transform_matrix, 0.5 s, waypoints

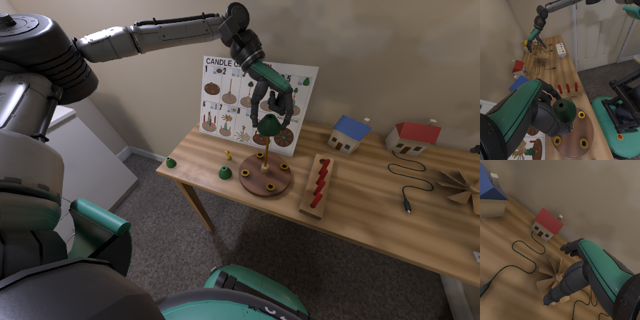R 583 -419 132, 0 -1 -100, 100 0 0, 96, tips 15 -12 123, 21 106 124, 4 107 125, -13 107 122, -28 104 102. L 464 101 220, -41 -6 -91, -17 99 1, 36, tips 17 -10 125, 15 -78 125, 6 -45 62, -10 -43 56, -22 -42 51. Base. Head 23 42. Camera 139 32 472, 58 29 -76, 38 -92 -6
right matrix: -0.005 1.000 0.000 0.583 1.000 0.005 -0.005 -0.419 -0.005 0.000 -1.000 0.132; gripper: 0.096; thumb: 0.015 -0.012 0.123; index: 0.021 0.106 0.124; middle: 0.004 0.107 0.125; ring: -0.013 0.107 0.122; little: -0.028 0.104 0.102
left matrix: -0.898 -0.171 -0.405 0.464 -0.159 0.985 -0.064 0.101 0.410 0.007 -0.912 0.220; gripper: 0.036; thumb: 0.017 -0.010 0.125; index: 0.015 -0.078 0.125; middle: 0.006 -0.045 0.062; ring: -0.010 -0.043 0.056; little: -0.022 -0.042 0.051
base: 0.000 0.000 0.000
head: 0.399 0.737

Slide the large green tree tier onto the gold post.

right middle: 0.004 0.106 0.125
left matrix: -0.898 -0.172 -0.405 0.465 -0.159 0.985 -0.064 0.100 0.410 0.007 -0.912 0.121; gripper: 0.021; thumb: 0.018 -0.025 0.124; index: 0.017 -0.065 0.124; little: -0.021 -0.041 0.052
